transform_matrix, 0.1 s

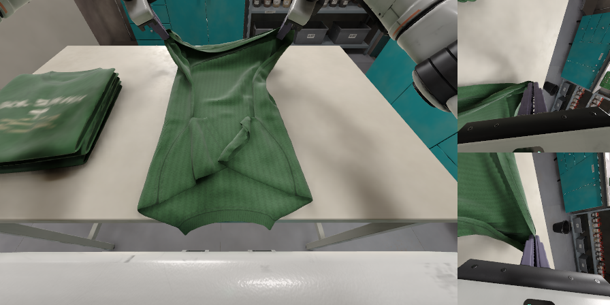R 780 -176 904, 64 10 -76, 74 -36 57, 3. L 772 213 906, 64 -10 -77, 74 36 57, 3. Base. Head 0 55. Camera 142 0 1125, 57 0 -82, 0 -100 0
right matrix: 0.213 0.740 0.638 0.780 0.929 -0.355 0.101 -0.176 0.301 0.572 -0.763 0.904; gripper: 0.003
left matrix: -0.221 0.740 0.635 0.772 0.929 0.359 -0.095 0.213 -0.298 0.569 -0.767 0.906; gripper: 0.003
base: 0.000 0.000 0.000
head: -0.001 0.958

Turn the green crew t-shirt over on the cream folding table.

right matrix: 0.110 0.760 0.641 0.781 0.970 -0.223 0.098 -0.183 0.217 0.611 -0.761 0.902; gripper: 0.000
left matrix: -0.119 0.766 0.632 0.772 0.969 0.228 -0.095 0.221 -0.217 0.601 -0.769 0.904; gripper: 0.006
